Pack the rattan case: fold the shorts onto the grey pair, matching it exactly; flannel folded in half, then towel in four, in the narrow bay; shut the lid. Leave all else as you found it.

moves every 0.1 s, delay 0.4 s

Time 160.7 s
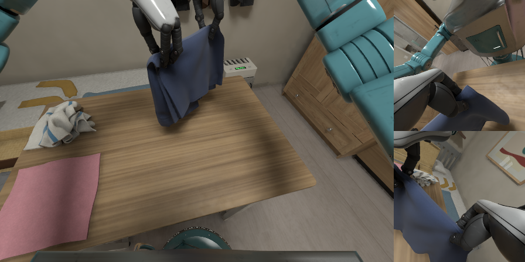C554 R504545362496600502417496555003t514529624i521546624m504548626e565534301 L481545325495599512417489555002t515468624i521451625m503451626e417525297 E500554

R495495497501494501500 L503495492503494505500
R496495496501494501500 L503495492503494505500t505461482
R496494496501494501500 L504494491503494504500
R496495497500495501500 L504495492503495504500i496524486
R496495497500496501500 L502496494502496504500t506459481
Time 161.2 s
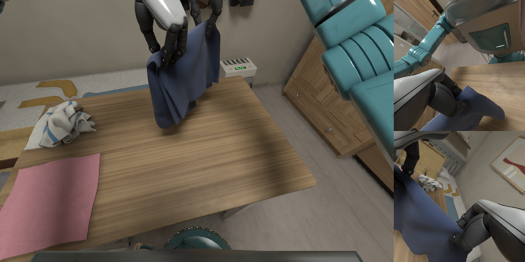C554 R502542361493600503411492546003t515529624i521546624m504548626e563533301 L482542321485597517413479545002t514468624i521451625m503451626e416521296 E500554

R497497498501497501500 L501497495501497503500
R498497498501497501500 L502498496501497502500
hold
hold
L500499500
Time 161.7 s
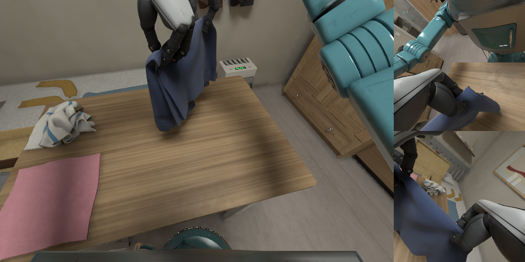C554 R500540359491600504408491538003t515529624i521546624m504548626e561531301 L483540318476595519412470536002t514469625i522452625m503451626e417517295 E500554

hold
hold
hold
B499502501
B497509505
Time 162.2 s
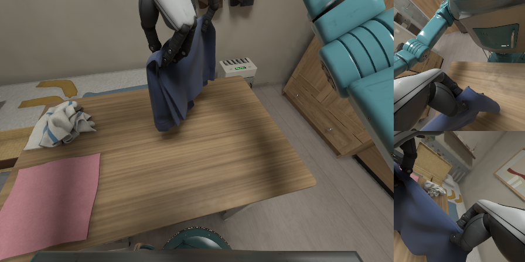C554 R499539359490599504407490536003t515529624i521547624m504548626e561531301 L484539317474595519411469534002t514468625i522451625m503451626e418516294 E500554

B494519510
B491531515
B488541520
B485548524
B483554527
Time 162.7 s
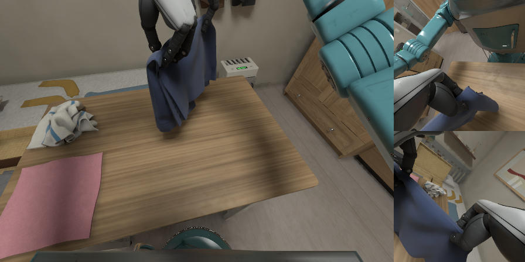C554 R499539359490599504407489536003t515529624i521547624m504548626e562531301 L484539317474595519411469534002t514468625i522451625m503451626e418516295 E500554

B481559529
B480562531
B480562531
B480561530
B481558529
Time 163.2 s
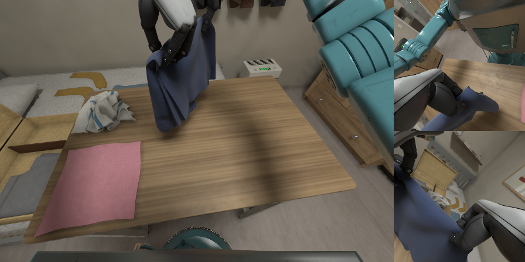C554 R499539359490599504407490536003t515529624i521547624m504548626e565531301 L484539317474595519411469534002t514468625i522451625m503451626e422516296 E500554

B483553527
B486545523
B489537518
B492528514
Lt506460481 B494518509
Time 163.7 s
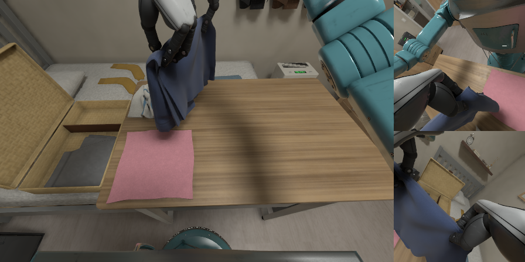C554 R499539359491599504407490536003t516529624i521547624m504548626e565531301 L484539317474595519411469534002t514468625i522452625m503451626e422516296 E500554

B498508504
B502506503
L502500501500500501500 B505514508
B508526514
B510538520
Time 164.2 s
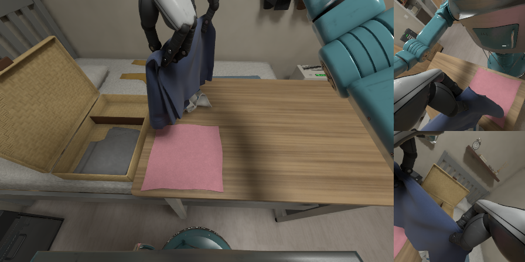C554 R499539359491599504407490536003t516529624i521547624m504548626e562531301 L484539317475595519411469534002t514468625i522452625m503451626e419516295 E500554

B512547524
B515554527
B516559530
B517562532
L499499499 B517563533
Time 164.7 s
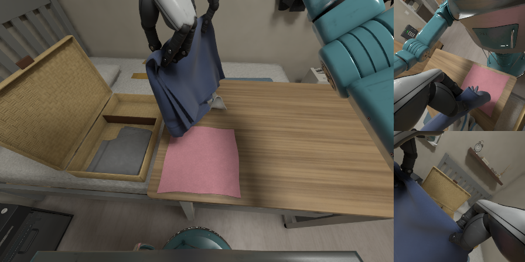C554 R499539359490599504407489536003t516529624i521547624m504548625e564531300 L484539317474595519411468534002t514468625i522452625m503451626e421516295 E500554

B517563533
B516560531
B515555529
B513548525
B511540521
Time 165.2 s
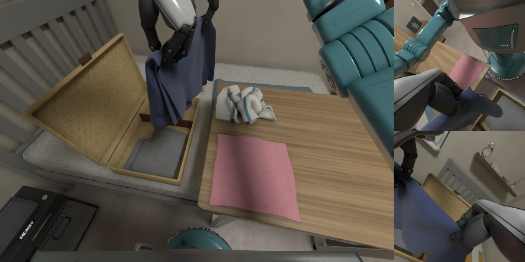C554 R499539359491599504407490536003t516529624i521547624m504547625e566531299 L484539317474595519411469534002t514468625i522452625m503451627e422516294 E500554

B508530516
B506520511
B503509505
hold
hold
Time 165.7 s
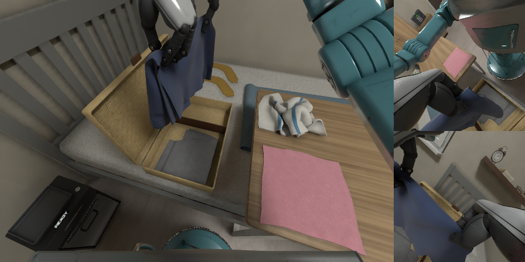C554 R499539359491599504407490536003t516529624i521547625m504547625e564531300 L484539317474595519411469534002t514468625i522452625m503451627e420516294 E500554

hold
hold
hold
hold
hold
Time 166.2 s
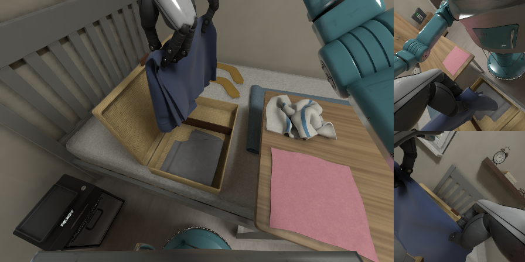C554 R499539359490599504407490536003t516529624i521547625m504547625e561531301 L484539317474595519411468534002t514468625i522452625m503451627e417516295 E500554

hold
E499501
E492507
E482515
E478518
